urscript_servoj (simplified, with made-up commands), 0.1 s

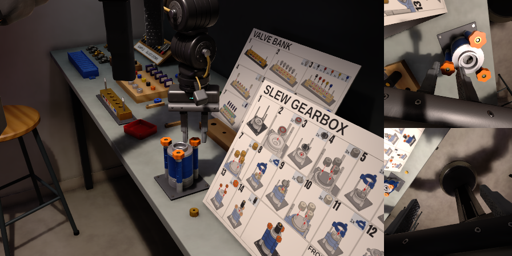R joints 141 6 -96 110 -68 47 -145, 367 -19 444, 0 0 -100, -25 -97 0, 110. L joints 105 52 -124 113 -66 0 -131, 458 379 119, 0 0 -100, -99 16 0, 32. Torso joints 784. Camera 385 -447 567, 7 89 -46, 100 -9 -1
right: servoj([2.4615, 0.1095, -1.6832, 1.9275, -1.1824, 0.8197, -2.5244])
right: rq_move(0)
left: servoj([1.8329, 0.9095, -2.1609, 1.9734, -1.1583, -0.0012, -2.2903])
left: rq_move(182)
set_torso([0.784])

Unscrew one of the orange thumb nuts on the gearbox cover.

right: servoj([2.4570, 0.1100, -1.6831, 1.9328, -1.1802, 0.8135, -2.5195])
left: servoj([1.8457, 0.9019, -2.1941, 1.9711, -1.1315, 0.0007, -2.7178])
set_torso([0.787])
